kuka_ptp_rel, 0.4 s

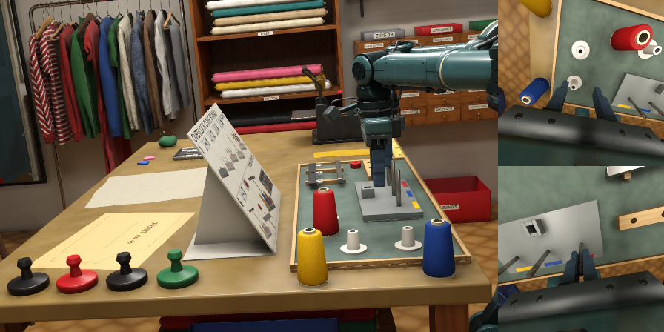R joints 88 42 -93 120 -93 87 -102, 375 -130 90, -1 0 -100, 1 -100 0, 9. L joints 102 53 -98 109 -83 89 -124, 434 231 151, 0 0 -100, 0 -100 0, 46. Torso joints 428. Base. Camera 539 1387 476, 12 -96 -24, -99 -10 -10

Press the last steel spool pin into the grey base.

R: PTP_REL {A1 -1.88, A2 -0.26, A3 -1.23, A4 -0.37, A5 -2.40, A6 -1.44, A7 0.09}
R: GRIP(0.0)
L: PTP_REL {A1 -0.04, A2 -0.01, A3 -0.01, A4 -0.12, A5 0.00, A6 -0.02, A7 -0.11}
